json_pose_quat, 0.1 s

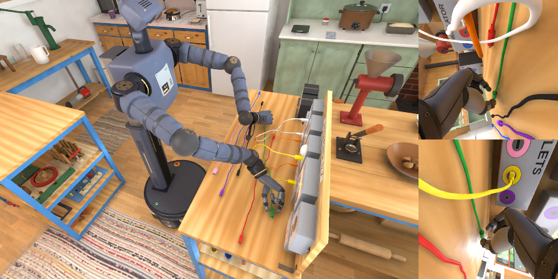R 692 -364 881, 8 -80 -59, 100 7 3, 11, tips 15 28 125, 15 66 126, 6 43 74, -10 40 66, -21 39 60. L 601 184 882, -7 80 -59, -99 -12 -3, 10, tips 15 -29 124, 16 -64 125, 7 -43 74, -10 -40 66, -21 -39 59. Base. Camera 620 -813 1691, -25 67 -70, 96 29 -7
{"right": {"position": [0.692, -0.364, 0.881], "rotation": [0.341, 0.614, 0.648, -0.296], "gripper": 0.011, "thumb": [0.015, 0.028, 0.125], "index": [0.015, 0.066, 0.126], "middle": [0.006, 0.043, 0.074], "ring": [-0.010, 0.040, 0.066], "little": [-0.021, 0.039, 0.060]}, "left": {"position": [0.601, 0.184, 0.882], "rotation": [0.312, -0.671, 0.588, 0.328], "gripper": 0.010, "thumb": [0.015, -0.029, 0.124], "index": [0.016, -0.064, 0.125], "middle": [0.007, -0.043, 0.074], "ring": [-0.010, -0.040, 0.066], "little": [-0.021, -0.039, 0.059]}, "base": [0.000, 0.000, 0.000]}

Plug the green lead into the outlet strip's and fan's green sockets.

{"right": {"position": [0.692, -0.363, 0.870], "rotation": [0.347, 0.611, 0.643, -0.305]}, "left": {"position": [0.601, 0.184, 0.871], "rotation": [0.317, -0.668, 0.585, 0.334], "gripper": 0.012, "thumb": [0.015, -0.027, 0.125], "index": [0.016, -0.066, 0.126], "middle": [0.006, -0.043, 0.073], "ring": [-0.010, -0.040, 0.067], "little": [-0.021, -0.039, 0.060]}}
